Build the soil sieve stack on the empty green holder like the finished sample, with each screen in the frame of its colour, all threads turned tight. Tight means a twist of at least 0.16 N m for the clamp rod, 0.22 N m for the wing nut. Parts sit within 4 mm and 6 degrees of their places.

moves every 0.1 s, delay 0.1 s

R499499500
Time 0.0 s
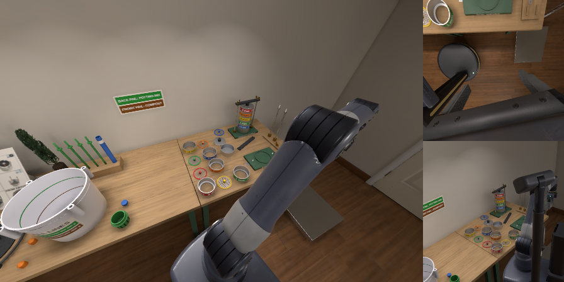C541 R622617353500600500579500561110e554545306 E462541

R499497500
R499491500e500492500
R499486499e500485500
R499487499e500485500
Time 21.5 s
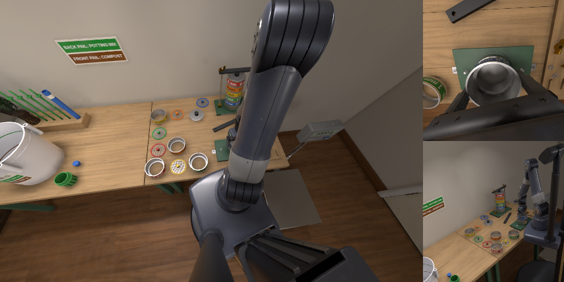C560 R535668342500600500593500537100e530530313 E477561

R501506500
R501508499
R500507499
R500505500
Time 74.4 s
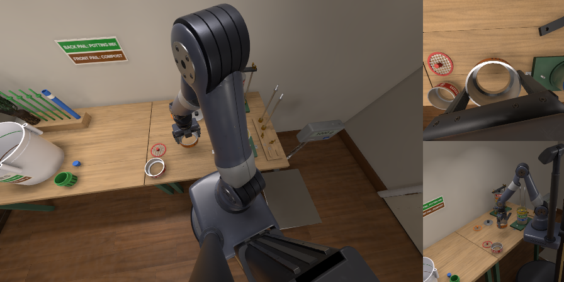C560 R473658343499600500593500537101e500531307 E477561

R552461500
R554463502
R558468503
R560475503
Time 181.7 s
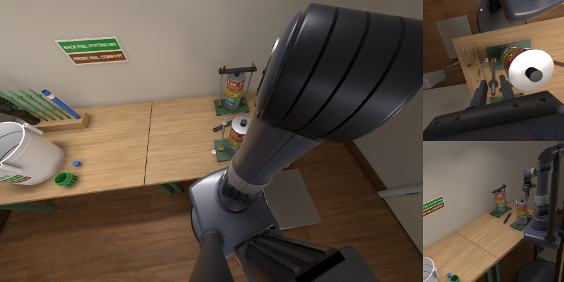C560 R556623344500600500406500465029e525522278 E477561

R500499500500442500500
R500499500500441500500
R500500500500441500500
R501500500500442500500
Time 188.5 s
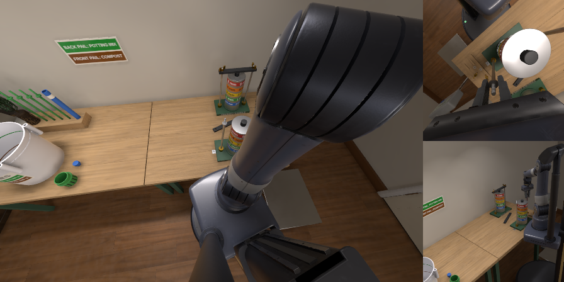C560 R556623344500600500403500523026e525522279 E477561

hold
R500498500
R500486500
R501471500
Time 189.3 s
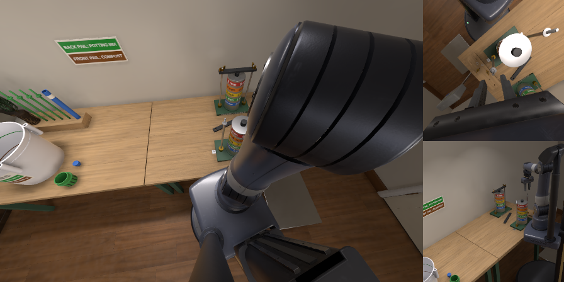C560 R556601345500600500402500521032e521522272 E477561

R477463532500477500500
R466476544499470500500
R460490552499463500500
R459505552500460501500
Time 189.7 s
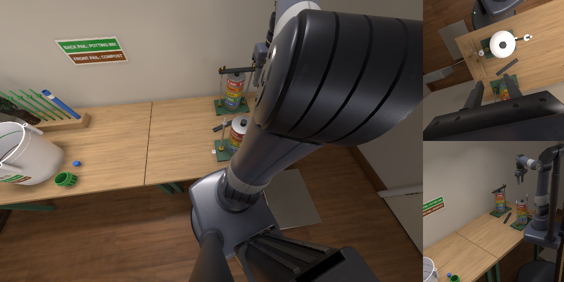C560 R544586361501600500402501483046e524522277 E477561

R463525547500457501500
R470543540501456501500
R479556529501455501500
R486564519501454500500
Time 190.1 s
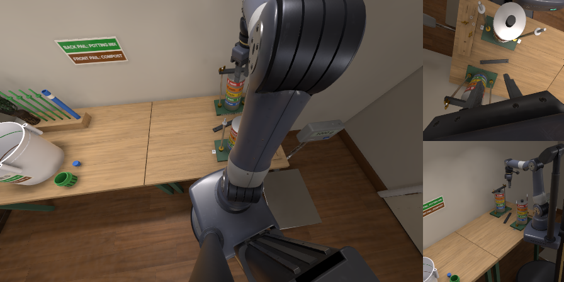C561 R530599380500600500432500426046e525524295 E477561

R492568512501455500500
R495570508500456500500
R497570505500458500500
R498569503501461500500
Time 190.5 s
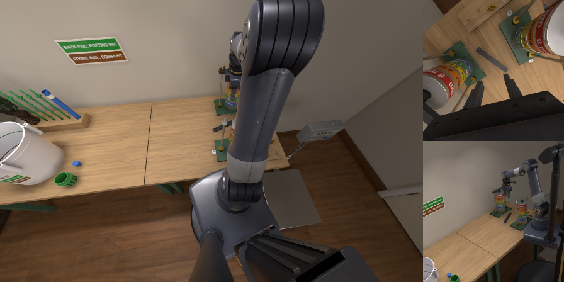C560 R526629385500600499494499400046e525528310 E477561

R499568501501465500500
R499567500500469500500
R499559500500480500500
R500549500501490500500
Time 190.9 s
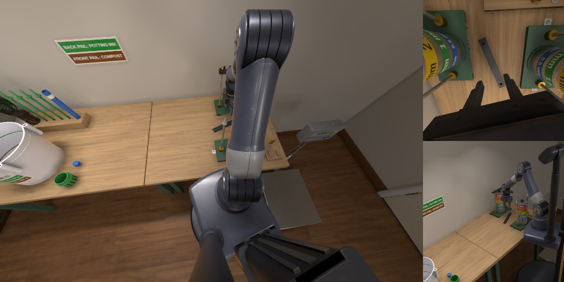C561 R526659386500600500542499409046e525537326 E477561

R501535499
R501523499
R500512499500500500500
hold
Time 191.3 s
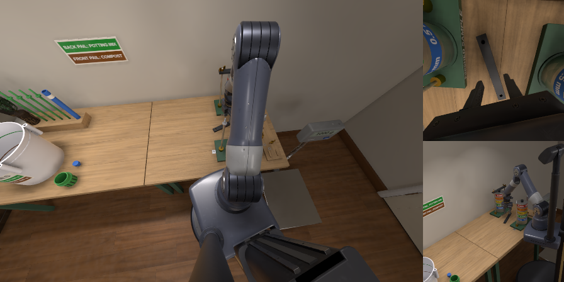C561 R526673386500600500547500412046e525545337 E477561

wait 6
R500499499
hold
hold
R501508500500500501494
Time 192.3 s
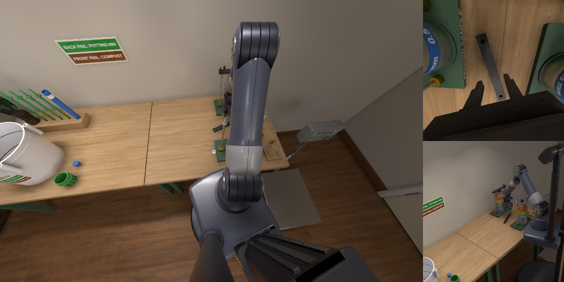C561 R526673386500600500547500412046e525546337 E477561

R501518500
R501525500500500500500
R500526500
R500523499
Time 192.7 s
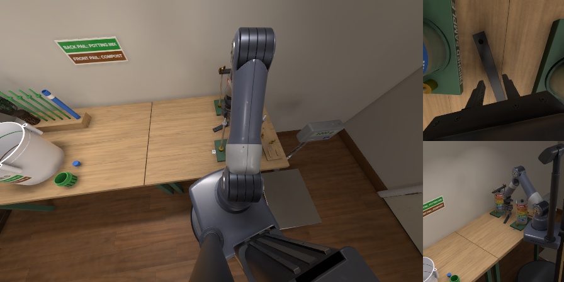C561 R526682386500600500547500412040e526550341 E477561

R500516499500500500476
R501508499
hold
hold
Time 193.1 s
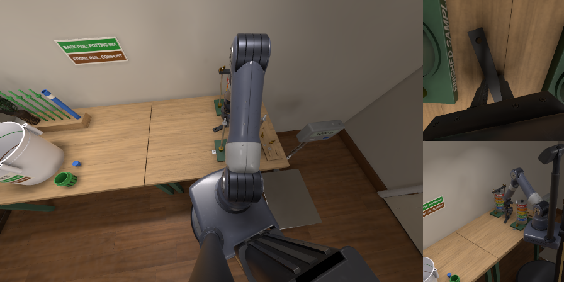C561 R526688386500600500547500412026e526555346 E477561

R500498499
R500487499
R500473498
R501457495
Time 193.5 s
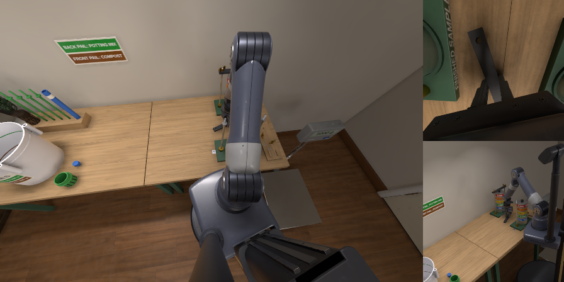C561 R526684386500600500547500412025e526553344 E477561

R502445491
R502439487
R503439483
R504438480500506500500
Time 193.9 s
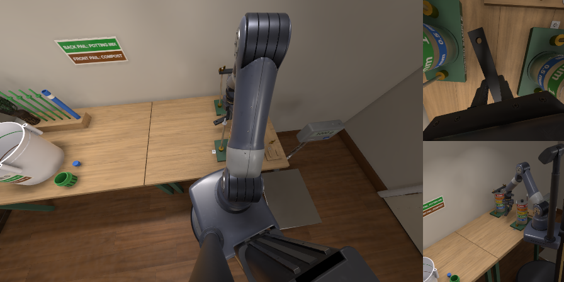C561 R527660381500600500547500412025e525539329 E477561

R506440478500512500500
R507441476499518500500
R508441475499521500500
R510442472500517500500
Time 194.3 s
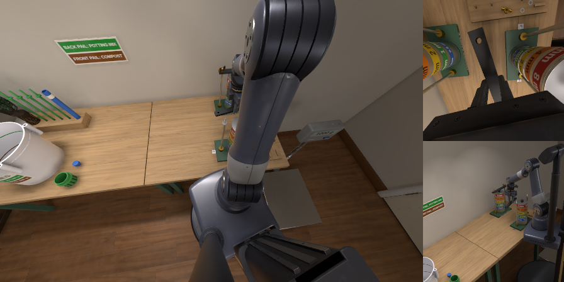C560 R529634372500600500528500404025e525527306 E477561

R513444469500512500500
R514450463499507500500
R514457456
R511471448
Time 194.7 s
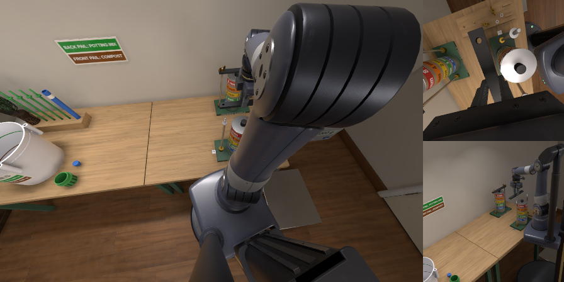C560 R534611357500600501513501401025e524522281 E477561

R509485443
R505499447
R502507456
R501511472
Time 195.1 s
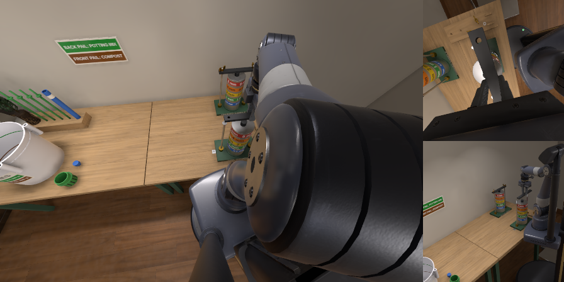C560 R537606334500600501513501401025e519524257 E477561

R501509488
hold
hold
hold
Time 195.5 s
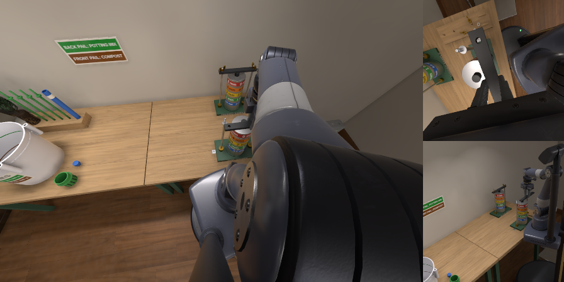C560 R537608328500600500513500401025e516526250 E477561

hold
hold
hold
R500500501
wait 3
R499501510
R497502519
R496503525
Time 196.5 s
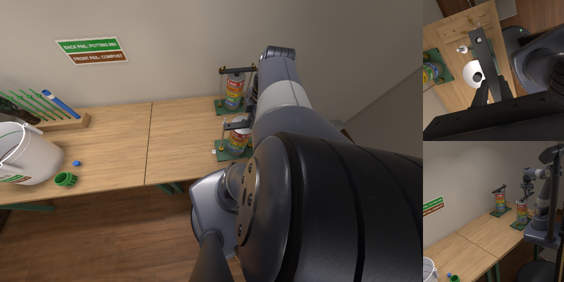C560 R537609330500600500513500401025e517525252 E477561

R496503526
R496502522501501500500
R497502514
R499502507
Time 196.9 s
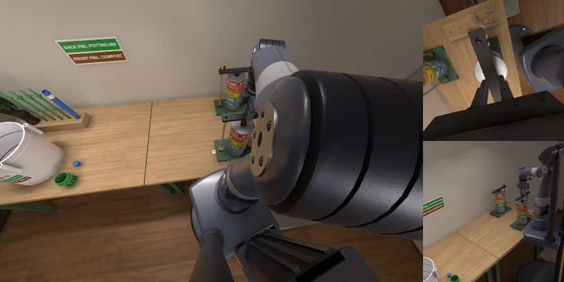C560 R535610340500600500512500401025e521523262 E477561

R500502502
R501504500
R501506500
R500505500
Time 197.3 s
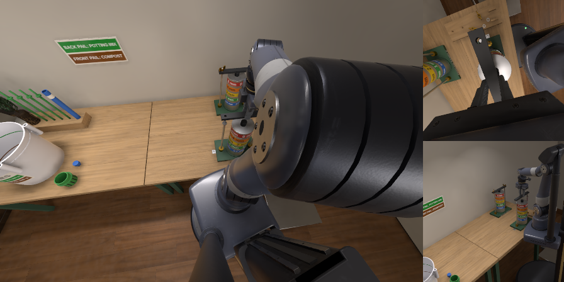C560 R535611342500600501512501401025e521523264 E477561

R500503500
hold
hold
R500500500
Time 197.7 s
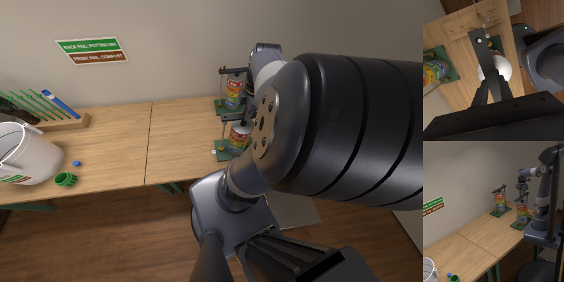C560 R535613342500600500512500401025e522523265 E477561

hold
R500501500
R500506500
R500511500
R501512500
R501510500
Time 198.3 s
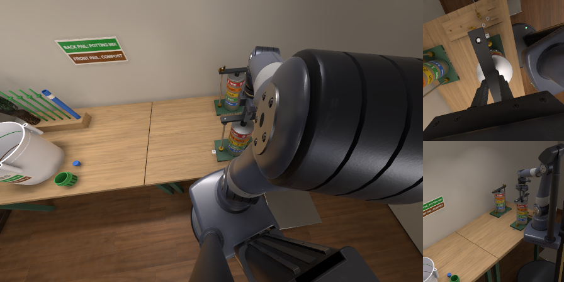C560 R535616342500600500512500401025e522523266 E477561

R500508500
R500506500
R500503500
hold
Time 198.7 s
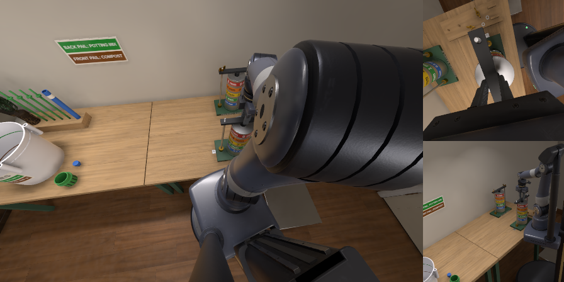C560 R535619342500600500512500401025e522522268 E477561

hold
R500500500
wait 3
R500500500500500500517
hold
hold
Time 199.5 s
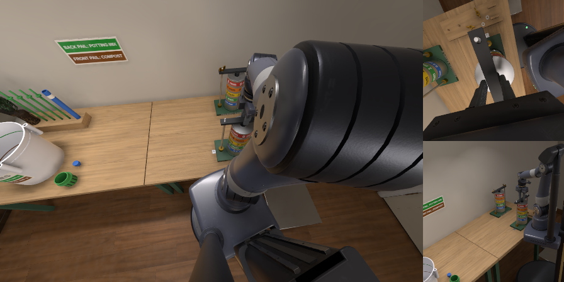C560 R535619342500600500512500401035e522522268 E477561

hold
R501496500
R503485500
R510475500500497500500
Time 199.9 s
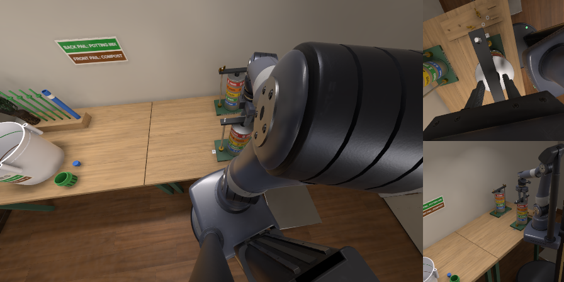C560 R535618342500600500512500401042e522522267 E477561

R524468502500491500500
R539469504500481500492
R552480508499469500500
R560495511499460500500
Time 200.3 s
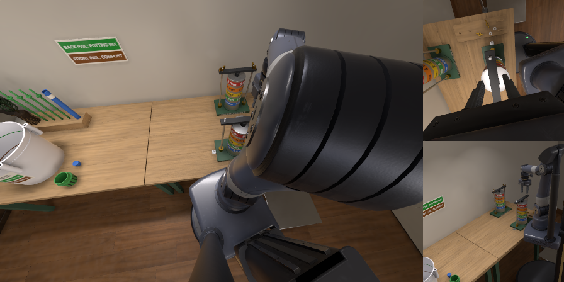C560 R547605343500600501533501406037e520523266 E477561

R561513511500454499500
R554530507500453499500
R544545504500455499500
R534556501500460499500
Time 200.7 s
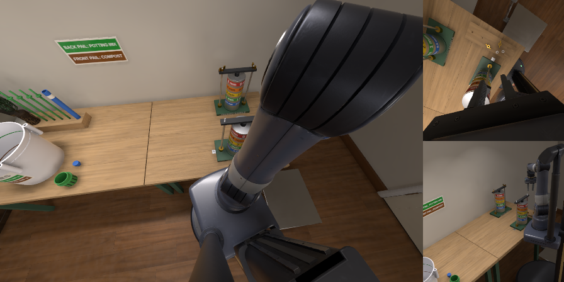C560 R572613347499600500585501447034e527522281 E477561

R523561497500471499500
R516564495500482499500
R512565494500492499500
R508565493
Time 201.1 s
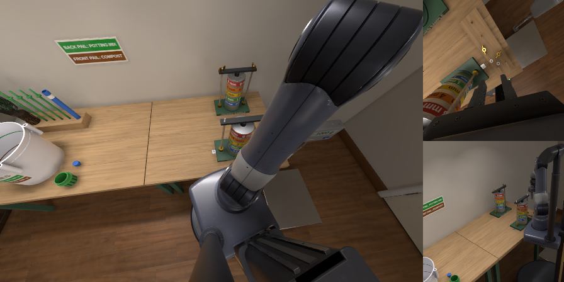C560 R582639346499600500599501483034e539525295 E477561

R506565492
R504560493
R502553493
R501542495
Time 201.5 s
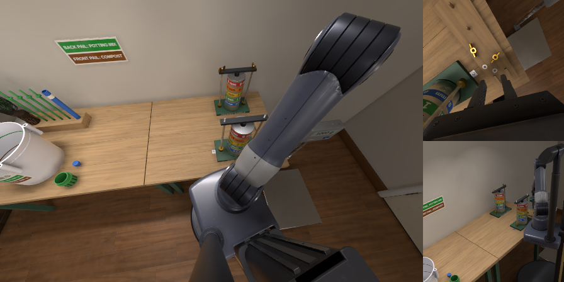C560 R585667343499600500599501483034e554534309 E477561

R500530496
R499519498
R499507499
hold
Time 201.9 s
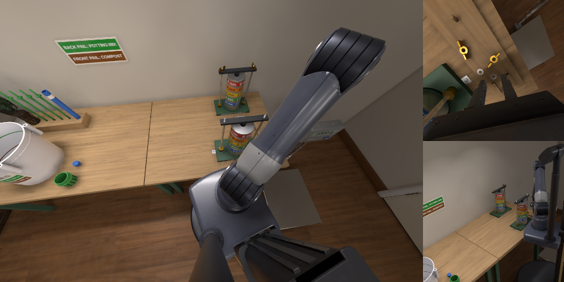C560 R585679341499600500599501483034e563542317 E477561

R500499500
R500500500
R500501500500500500491
R500503499
R500504499
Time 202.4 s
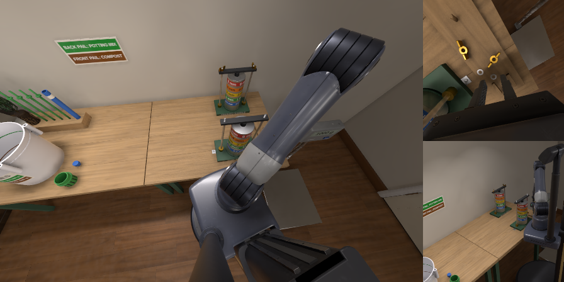C560 R585679341499600500599501483028e563542318 E477561

R499505499
R499505500
R499505500
R500505500
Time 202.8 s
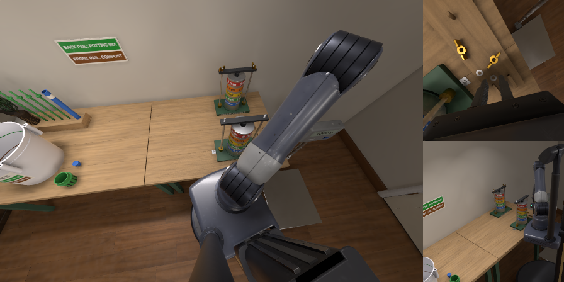C560 R585681341499600500599501483025e564544319 E477561

R500506499
R500506499
R500505500
R500504500
